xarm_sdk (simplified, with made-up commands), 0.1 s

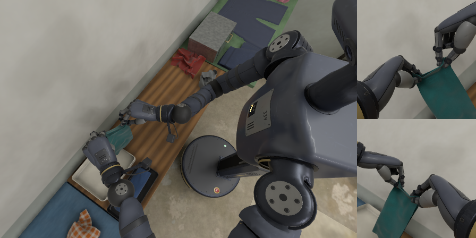R 548 111 304, 67 34 -66, 71 -1 71, 0, tips 14 37 126, 24 48 125, 5 50 127, -10 43 56, -22 41 51. L 597 182 305, 55 -45 -70, -55 44 -71, 0, tips 16 -42 125, 24 -53 127, 3 -48 125, -10 -43 56, -22 -42 51. Base. Camera 324 268 876, 5 -38 -92, -95 -29 7
right.set_servo_cartesian([547.9, 110.6, 304.2, 133.1, -14.0, 104.0])
right.set_gripper_position(0)
right.move_thumb(14.3, 37.1, 125.8)
right.move_index(23.9, 47.6, 124.8)
right.move_middle(5.5, 49.9, 126.8)
right.move_ring(-10.0, 43.0, 55.9)
right.move_little(-21.7, 41.3, 50.8)
left.set_servo_cartesian([596.8, 182.5, 304.5, -134.6, -0.2, -128.7])
left.set_gripper_position(0)
left.move_thumb(16.4, -41.9, 124.5)
left.move_index(24.2, -53.2, 126.5)
left.move_middle(2.9, -48.4, 124.8)
left.move_ring(-10.0, -42.6, 55.8)
left.move_little(-21.8, -41.8, 51.2)
base.move(0.0, 0.0, 0.0)

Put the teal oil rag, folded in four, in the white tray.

right.set_servo_cartesian([547.2, 110.6, 304.5, 133.2, -14.0, 104.0])
right.move_thumb(17.2, 64.2, 115.1)
right.move_index(20.3, 37.9, 120.3)
right.move_middle(4.8, 36.4, 119.2)
right.move_ring(-9.9, 42.6, 55.9)
right.move_little(-21.3, 41.1, 51.0)
left.set_servo_cartesian([596.9, 183.4, 304.6, -134.6, -0.2, -128.7])
left.move_thumb(17.3, -65.3, 114.6)
left.move_index(20.4, -39.2, 120.9)
left.move_middle(4.7, -38.9, 119.2)
left.move_ring(-10.4, -42.7, 55.6)
left.move_little(-21.4, -41.8, 51.2)
base.move(27.6, 1.5, 6.5)
